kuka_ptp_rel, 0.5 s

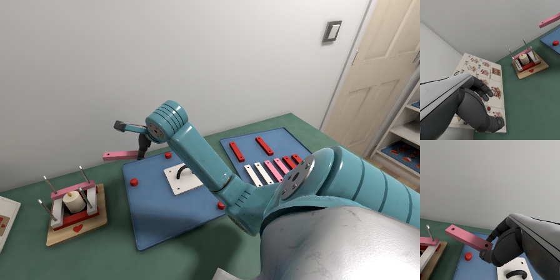R joints 27 24 6 121 10 -98 62, 531 -359 167, 37 29 -89, 61 -79 0, 8, tips 15 30 124, 15 62 125, 6 44 63. L joints 74 24 -57 119 42 -107 61, 483 69 225, 0 0 -100, -99 16 0, 50, tips 15 -14 124, 21 -79 125, 4 -79 125. Torso joints 290. Base. Head -59 37. Camera 120 -74 559, 41 -68 -60, -86 -52 0

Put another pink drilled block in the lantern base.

R: PTP_REL {A1 7.13, A2 -5.53, A3 -10.72, A4 -5.72, A5 3.52, A6 4.17, A7 -5.81}
R: GRIP(0.0)
L: GRIP(50.0)
